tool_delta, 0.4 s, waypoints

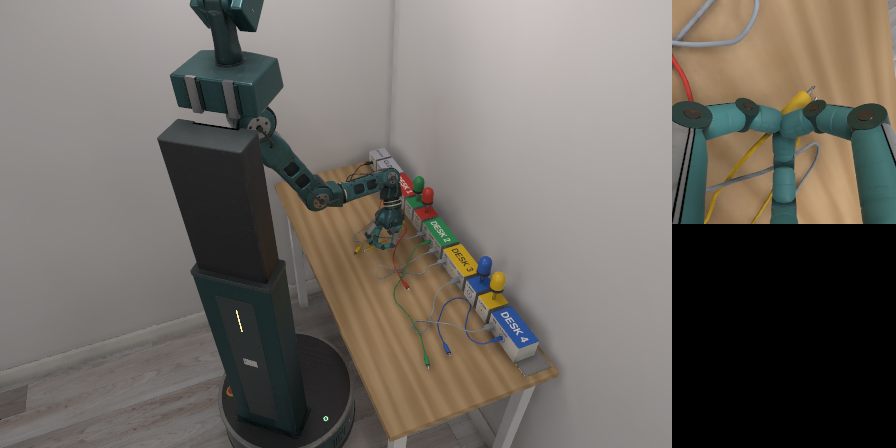R 83 1224 1249, -43 88 -19, -77 -25 59, 0, tips 0 -10 137, 4 3 134, -9 5 137. Base. Camera 1287, -3 67 74, 100 4 0

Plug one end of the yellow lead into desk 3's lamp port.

R522479501469479549506t500517486i483490483m521488479 B500500500
